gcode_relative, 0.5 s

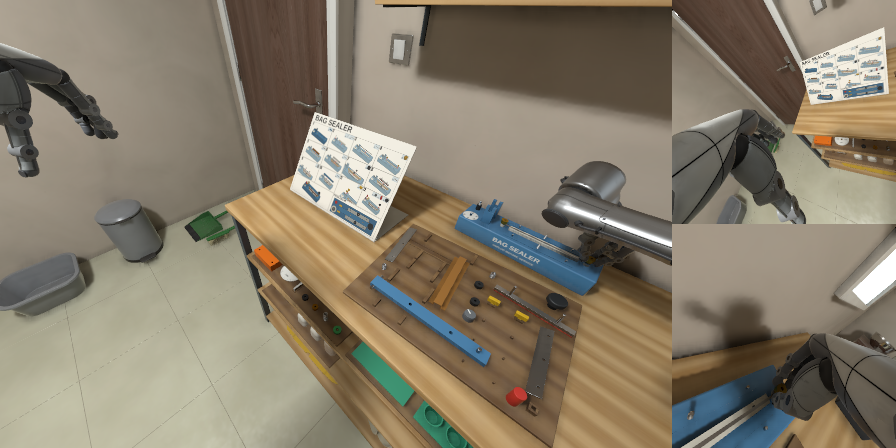R 617 -601 87, -1 -4 -100, -20 -98 4, 8, tips 16 36 134, 26 60 136, 6 61 135, -12 46 60. L 472 398 414, 0 0 -100, -100 0 0, 104, tips 9 10 133, 25 -112 135, 6 -113 135, -11 -113 131. Base. Camera 139 4 571, 76 5 -65, 6 -100 0

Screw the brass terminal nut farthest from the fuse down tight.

T1 G91 G1 X-0.1 Y-0.3 Z-0.7 A-0.1 B0.2 C11.3 S12.5
T1 M100 (thumb) 0.9 -8.9 2.0
T1 M100 (index) 2.3 7.4 2.2
T1 M100 (middle) 0.0 5.4 2.3
T2 G91 G1 X0.3 Y0.3 Z-0.2
